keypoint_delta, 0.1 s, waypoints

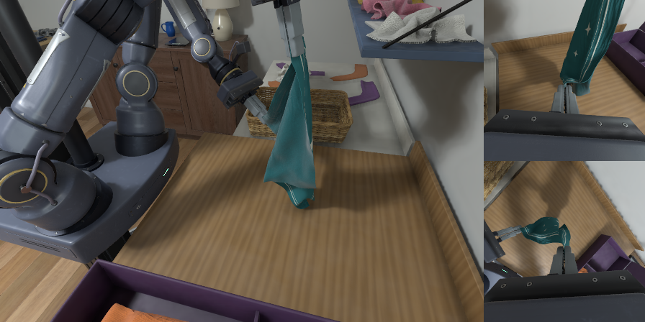R 80 122 440, 24 96 -10, 54 -22 -81, 2. L 45 316 562, 63 56 -54, -65 0 -76, 2. Base. Camera 515, -3 62 78, 100 4 0

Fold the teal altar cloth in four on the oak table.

R495502499501500495497501503 L507493514485508495482508486 B500500500
